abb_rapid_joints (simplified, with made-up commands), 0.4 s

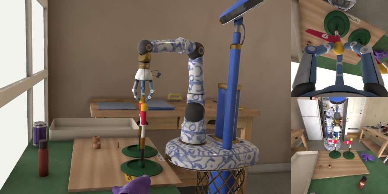R joints -47 -7 -38 101 -4 84 -61, 388 32 302, 0 0 -100, 32 95 0, 29, tips 0 -23 146, 19 11 145, -20 12 145. Torso joints 580. Base. Camera 905 1341 521, -37 -92 -15, -93 37 4
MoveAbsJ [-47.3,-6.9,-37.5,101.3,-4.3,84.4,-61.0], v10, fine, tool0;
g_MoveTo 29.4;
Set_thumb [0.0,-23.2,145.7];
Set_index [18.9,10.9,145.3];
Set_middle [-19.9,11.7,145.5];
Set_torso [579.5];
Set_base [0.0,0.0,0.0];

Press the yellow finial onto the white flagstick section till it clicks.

MoveAbsJ [-46.3,-7.8,-38.5,101.9,-4.9,84.4,-62.9], v40, fine, tool0;
g_MoveTo 12.3;
Set_thumb [0.0,-19.6,144.8];
Set_index [15.4,9.6,144.3];
Set_middle [-16.1,8.7,144.6];
Set_base [0.1,0.0,0.0];
